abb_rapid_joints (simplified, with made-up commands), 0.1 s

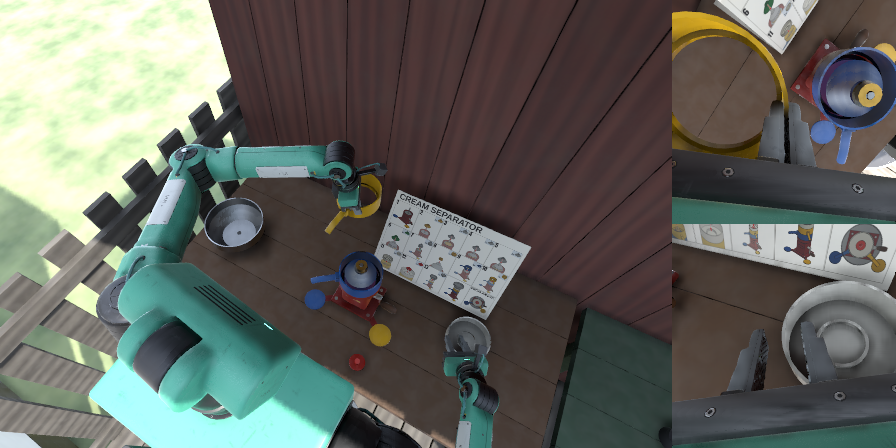R joints -19 35 -2 109 -121 36 -33, 493 -323 84, 70 42 -58, 51 -86 -1, 30. L joints 78 32 -77 100 -99 84 2, 605 75 344, 11 -22 -97, -90 -43 0, 2. Torso joints 725. Base. Camera 66 -189 1227, 45 28 -85, 51 -86 -2
T_ROB_R: MoveAbsJ [-18.8,34.9,-1.9,109.0,-121.2,35.8,-32.6], v10, fine, tool0;
T_ROB_R: g_MoveTo 30.2;
T_ROB_L: MoveAbsJ [78.4,32.4,-77.2,100.2,-99.4,83.9,1.8], v10, fine, tool0;
T_ROB_L: g_MoveTo 1.7;
Set_torso [725.5];
Set_base [0.0,0.0,0.0];

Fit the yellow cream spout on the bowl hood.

T_ROB_R: MoveAbsJ [-18.8,34.8,-1.9,109.0,-121.4,35.9,-32.4], v10, fine, tool0;
T_ROB_L: MoveAbsJ [79.6,31.0,-78.1,102.4,-101.2,84.7,14.6], v150, fine, tool0;
T_ROB_L: g_MoveTo 0.0;
Set_base [0.0,-0.2,0.0];
